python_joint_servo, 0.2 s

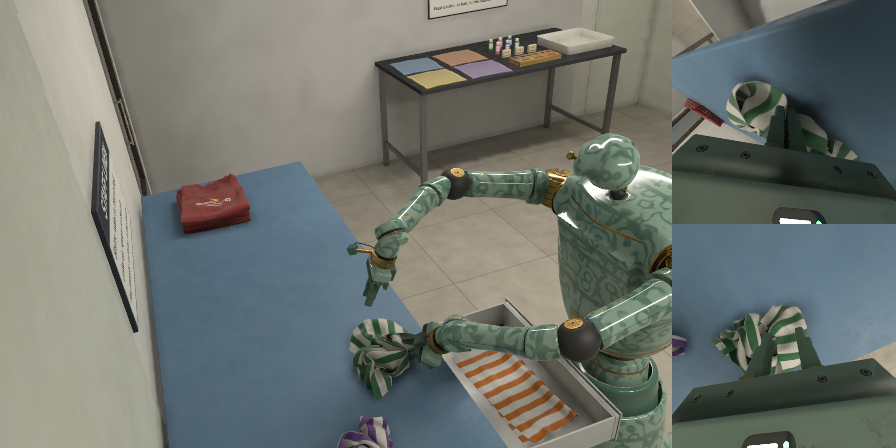R joints 114 19 -111 56 -111 83 -151, 715 -199 964, 34 -10 -94, -26 -97 1, 32. L joints 93 9 -105 65 -94 32 -163, 642 -78 830, 34 -60 -72, 55 75 -37, 3. Torso joints 250. Base. Camera 1118 1033 1986, -22 -83 -51, -95 31 -9
right.servo_j([1.997, 0.328, -1.942, 0.981, -1.934, 1.454, -2.642])
right.gripper.move(0.032)
left.servo_j([1.621, 0.155, -1.833, 1.134, -1.647, 0.565, -2.840])
left.gripper.move(0.003)
torso.move(0.250)
base.move(0.000, 0.000, 0.000)

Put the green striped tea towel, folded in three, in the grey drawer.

right.servo_j([2.010, 0.337, -1.942, 0.980, -1.920, 1.483, -2.649])
left.servo_j([1.670, 0.174, -1.837, 1.179, -1.659, 0.613, -2.662])
left.gripper.move(0.002)
